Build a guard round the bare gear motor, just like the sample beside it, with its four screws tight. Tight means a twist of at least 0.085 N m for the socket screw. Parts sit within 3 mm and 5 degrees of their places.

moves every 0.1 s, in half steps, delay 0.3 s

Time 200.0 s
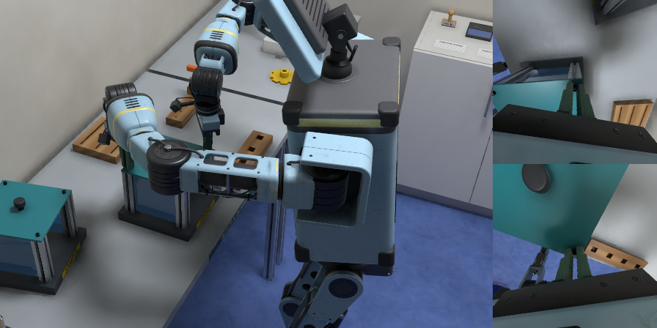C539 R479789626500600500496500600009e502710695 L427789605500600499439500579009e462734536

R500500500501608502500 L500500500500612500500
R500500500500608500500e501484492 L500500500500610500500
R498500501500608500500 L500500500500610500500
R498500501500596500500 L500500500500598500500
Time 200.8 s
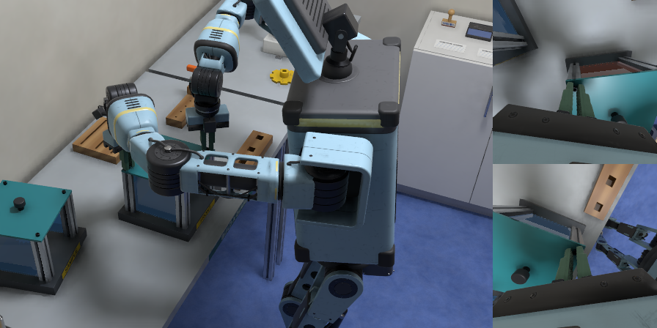C539 R479789626500600500600500506009e503705693 L427789605499600499579501561009e462734536

R500500500500410500500 L500500500500410500500
R500500500500394500500e498512504 L500500500500394500500e500498500
R500500500500390500500 L500500500501390502500
R500500500500388500500 L500500500501386502500
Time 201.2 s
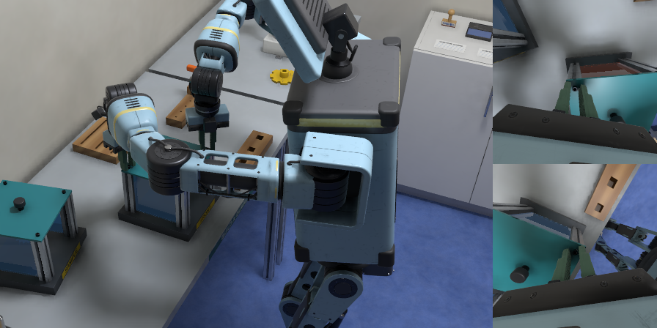C539 R479789626500600500590500543017e503707694 L427789605500600499551501586017e462735537

R500500500500388500500e498512504 L500502500500388500500e500500500
R500500500500388500500 L498500501500390500500
R500500500500388500500 L500498500500388500500
R500500500500388500500e500510503 L500500500500388500500e500498500
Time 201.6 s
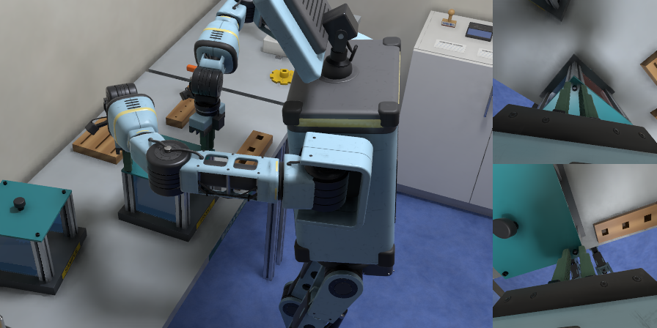C539 R479789626500600501529499596017e502709695 L427789605499600499471500596017e462735536

R500500500502390499500 L500500500500390500500
R500500500500388500500 L500500500500388500500
R500502500500388500500e500510503 L500502500500388500500
R500502500500388500500 L500500500500388500500
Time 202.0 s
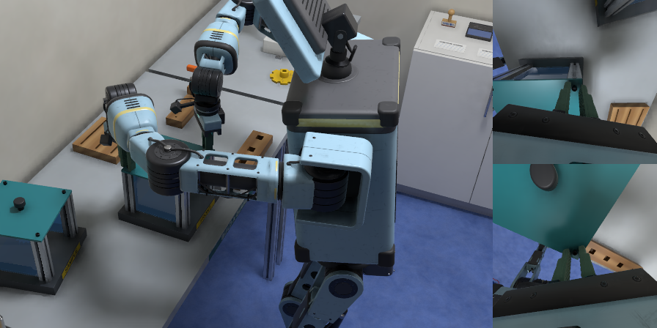C539 R479789626500600501441500580017e502712696 L427789605500600499406500534017e462734537

R500500500500388500500 L500498500500388500500e502496499
R500500500500388500500 L502502499500388500500
R500498500500388500500e498506501 L500500500501388502500
R500500500502388499500 L500500500500386500500
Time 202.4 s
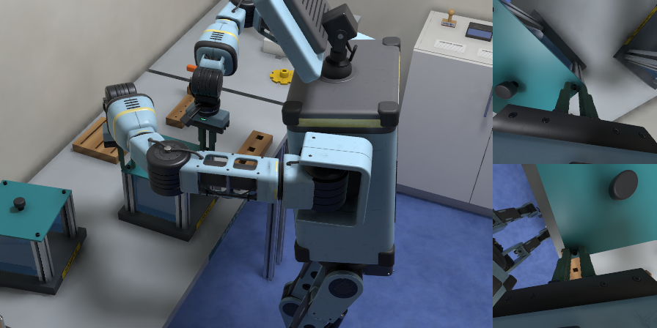C539 R479789626500600500402500520017e502714697 L427789605500600499407500462017e462735537

R500500500500388500500 L499500498500388500500e501496502
R500500500500388500500 L500498500500388500500
R500500500500388500500e501504502 L500498500500388500500
R500504500500388500500 L501504502500388500500
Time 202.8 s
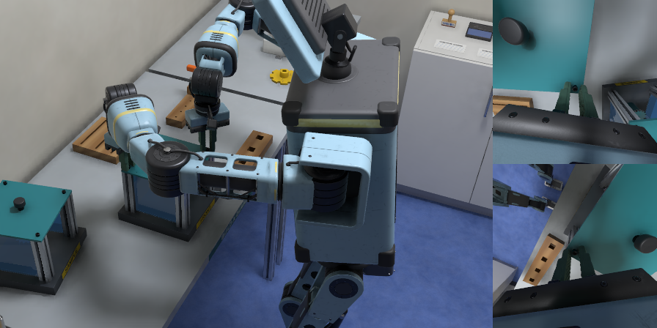C539 R478789626500600501419501441017e502716697 L427789605500600499466499406017e462735536

R500500500500390500500 L500502500500390500500
R500498500500390500500e498504501 L500500500500390500500e499498498
R500500500500388500500 L500500500500388500500
R500500500500388500500 L500498500501388502500
